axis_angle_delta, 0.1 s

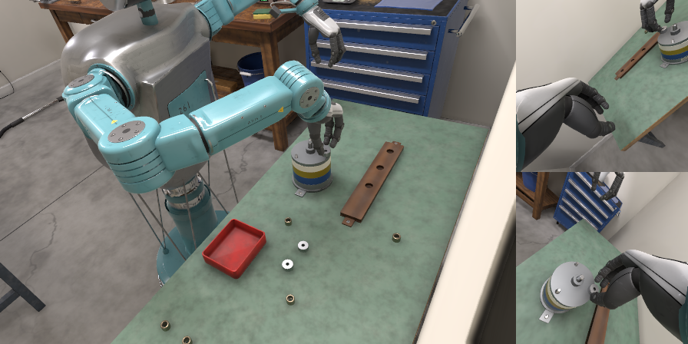R 551 -89 119, 0 -1 -100, 31 95 -1, 20, tips 14 29 124, 23 64 125, 6 64 125. L 468 225 169, 0 0 -100, -97 25 0, 27, tips 15 -26 125, 23 -68 126, 6 -68 126. Base. Camera 722 -700 606, -38 66 -65, 91 39 -14

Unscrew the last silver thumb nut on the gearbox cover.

right position: -0.1 0.1 0.1; rotation: 0.02 -0.01 -1.00 22.3; gripper: 2.5; thumb: 0.1 -0.3 0.0; index: 0.0 0.3 0.0; middle: 0.0 0.3 0.0
left position: 0.0 0.0 0.0; gripper: 2.7; thumb: 0.0 0.0 0.0; index: 0.0 0.0 0.0; middle: 0.0 0.0 0.0
base: 0.0 0.0 0.0
